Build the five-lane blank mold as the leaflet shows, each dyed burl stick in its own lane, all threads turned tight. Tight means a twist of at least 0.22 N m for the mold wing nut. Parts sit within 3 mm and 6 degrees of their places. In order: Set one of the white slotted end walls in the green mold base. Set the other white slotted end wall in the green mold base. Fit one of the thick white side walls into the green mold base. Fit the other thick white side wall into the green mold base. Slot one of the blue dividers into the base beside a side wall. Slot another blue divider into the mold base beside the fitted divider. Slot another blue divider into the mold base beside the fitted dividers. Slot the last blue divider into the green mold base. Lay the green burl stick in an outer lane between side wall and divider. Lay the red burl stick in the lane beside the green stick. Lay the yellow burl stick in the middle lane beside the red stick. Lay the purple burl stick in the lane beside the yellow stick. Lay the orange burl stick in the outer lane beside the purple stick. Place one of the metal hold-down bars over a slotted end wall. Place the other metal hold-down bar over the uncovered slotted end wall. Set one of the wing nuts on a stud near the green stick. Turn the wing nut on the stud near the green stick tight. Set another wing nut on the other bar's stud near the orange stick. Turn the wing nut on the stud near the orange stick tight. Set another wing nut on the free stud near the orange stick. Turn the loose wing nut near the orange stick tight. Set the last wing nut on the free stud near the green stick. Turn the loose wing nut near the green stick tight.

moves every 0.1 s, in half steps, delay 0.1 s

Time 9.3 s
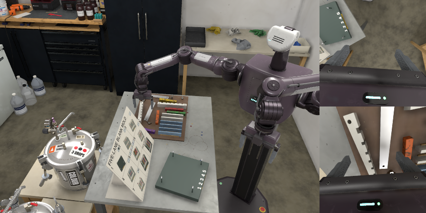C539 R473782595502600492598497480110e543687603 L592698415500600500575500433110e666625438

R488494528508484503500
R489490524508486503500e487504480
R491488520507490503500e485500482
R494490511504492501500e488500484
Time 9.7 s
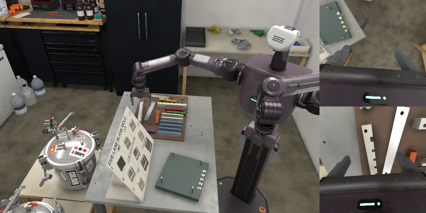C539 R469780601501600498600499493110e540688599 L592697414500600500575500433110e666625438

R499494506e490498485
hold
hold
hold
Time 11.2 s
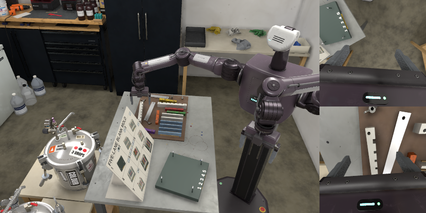C539 R469780602500600500600500495110e540687599 L592698414500600500575500433110e666625438

hold
R504498499
R504498499500500500460
R504498499500500500460
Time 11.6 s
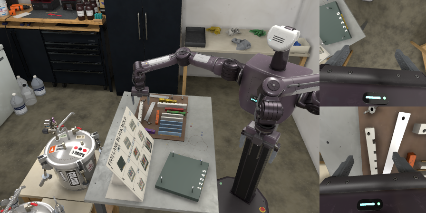C539 R469779602500600500600500495086e540687599 L592698415500600500575500433110e666625438

R504496499500500500464
hold
hold
hold
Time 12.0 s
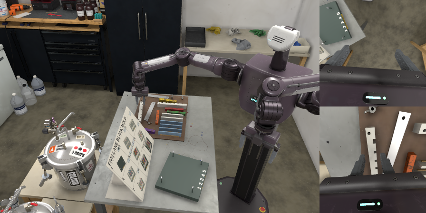C539 R469779602500600500600500495036e539687598 L592698414500600500575500433110e666625438

hold
R504500499
R504502499
R504510499
R504524499
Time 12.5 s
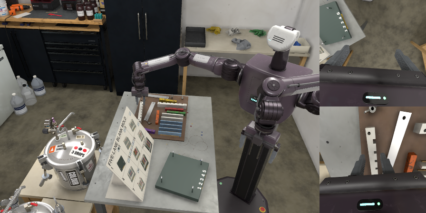C539 R468780602500600500600500495036e539687598 L592698415500600500575500433110e666625438

R504536499502498502500
R504540497
R504534497
R504520501
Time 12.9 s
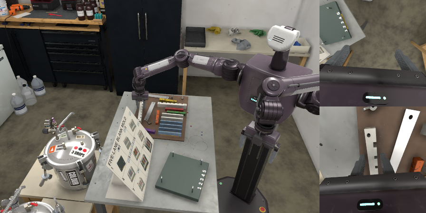C539 R468789602500600501600500496036e538689596 L592698415500600500575500433110e666625438

R504510499
hold
hold
R504496499500500500464
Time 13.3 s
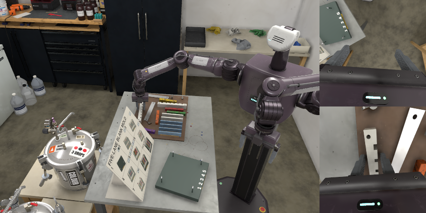C539 R468791602500600501600500496036e537690595 L592698415500600500575500433110e667625438

hold
hold
hold
hold
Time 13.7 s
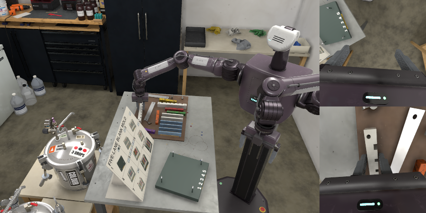C539 R468791602500600501600500496023e537690594 L592698414500600500575500433110e666625438

hold
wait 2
R506490501
R506482501
R504468499
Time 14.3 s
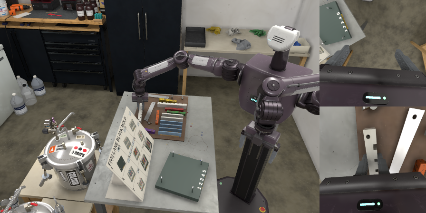C539 R468791602500600501600500496022e537689595 L592698415500600500575500433110e667625438

R504458499
R506460499
R508470499
R511484494500502500500
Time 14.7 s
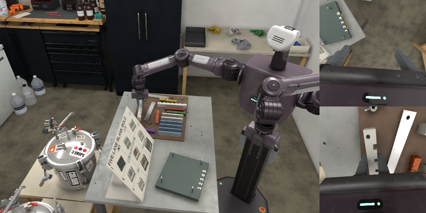C539 R468783602500600501600500496022e539688597 L592698415500600500575500433110e667625438

R518492487
R537496474500504500500
R557496459500506500500
R576496438498506500500e545504548
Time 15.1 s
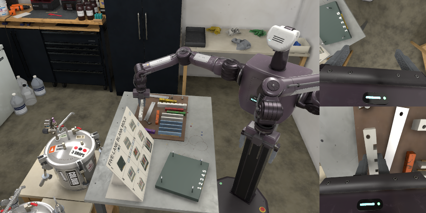C539 R472782599500600501600500494022e543687602 L591698414500600500575500433110e666625438

R589494420498508500500e545512544 Le489506508
R596486407500508500500e537512531
R592482396498508500500
R585482391498510498500
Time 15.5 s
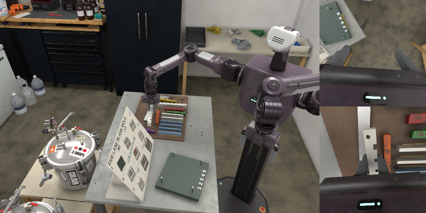C539 R490781582499600502599501488022e553688613 L592697415500600500575500433110e666625439

R579482390500510498500
R568482385500508498500
R562484382500508498500
R555480379498508498500
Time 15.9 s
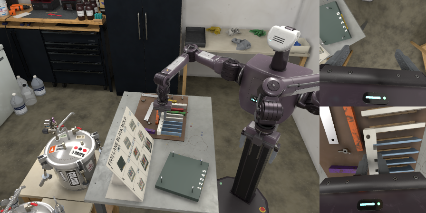C539 R507777557499600502598501481022e552688612 L592698414500600500575500433110e666625438

R546476374498508498500
R538478371500510500500
R529484368500510500500
R521490366498510500500e440482379 Le492502499
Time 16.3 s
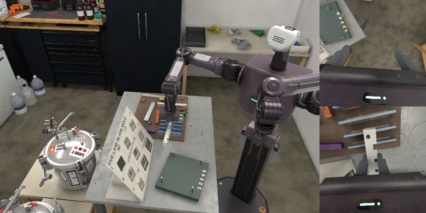C539 R516773530500600502597501474022e538686596 L592698415500600500575500433110e666625438

R514496363498510500500e450474368
R505496366498508500500e464470364
R500498375498508500500e480466365
R497496395498508500500e494474386
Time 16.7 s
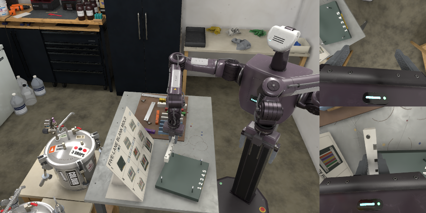C539 R519772500500600502594500467022e527681568 L592698414500600500575500433110e666625438

R495494422498506500500e501488413
R497496452
R501496476498502502500
R501496492
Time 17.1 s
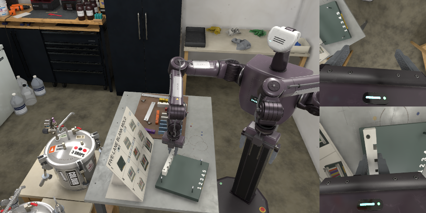C539 R517772481501600501593500463022e526677549 L592698414500600500575500433110e667625438

R502498500
hold
hold
hold
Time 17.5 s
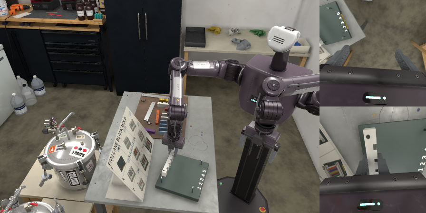C539 R517772480500600501593500462022e526677548 L592697415500600500575500433110e666625438

hold
R502498502
hold
hold
hold
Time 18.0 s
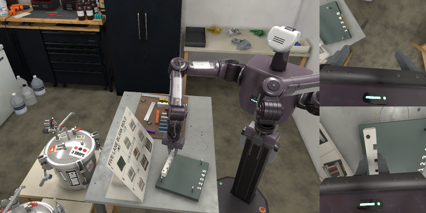C539 R517772480500600501593500462022e526677548 L592698414500600500575500433110e666625438

R502498500
R497498496
R495500495
R495500495
R495500497
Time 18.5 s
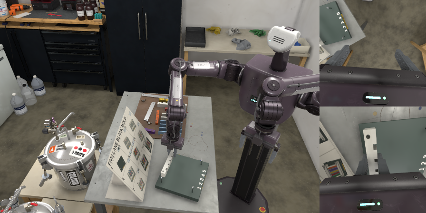C539 R516772479500600501593500462022e526677547 L592698414500600500575500433110e666625438

R495500497
R497502496
R502504498
R504506499
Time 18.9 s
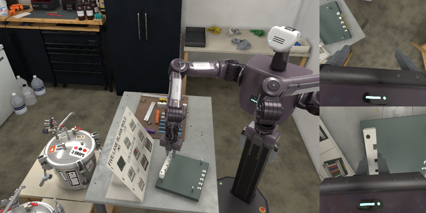C539 R514773478500600501593500462022e526678546 L592698414500600500575500433110e666625438

R504508499
R502508502
R502508502
R504508501
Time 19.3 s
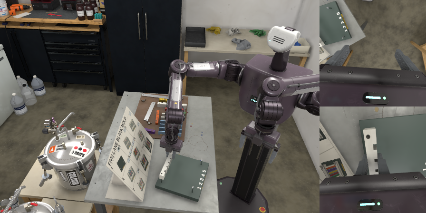C539 R514776478500600501593500462022e526679545 L592698414500600500575500433110e666625438

R504508501
R502508500
R502508500
R504508501
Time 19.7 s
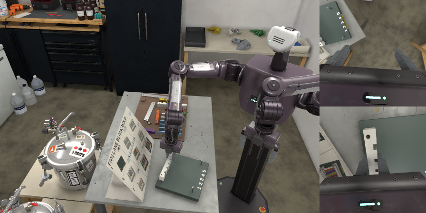C539 R514778478500600501593500462022e526680545 L592698414500600500575500433110e666625438

R504508501
R504508501
R502508502
R502508500
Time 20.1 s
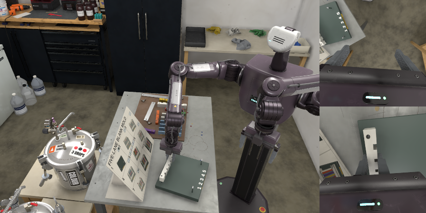C539 R514781478500600501593500462022e526681544 L592698414500600500575500433110e666625438

R504508499
R504508501
R502508502
R502508502
